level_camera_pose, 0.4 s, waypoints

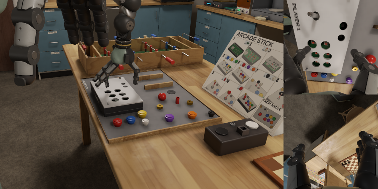R -93 90 310, 0 100 0, 23 0 97, 126, tips 0 -75 145, 23 74 147, 0 74 147, -23 74 147. L -72 417 970, -6 100 2, 93 4 36, 99, tips 0 60 145, 23 -102 130, 0 -57 147, -23 -102 129. Base. Camera 507, 1 44 90, 100 -2 0
R477522327500600500523500597126t500500500i500500500m500500500r500500500 L482604492494600502593504536099t500500500i500500500m500500500r500500500 B500500500

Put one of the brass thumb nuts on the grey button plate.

R477522328 L484602492495600502592504539091t500494500m500505500r500501501
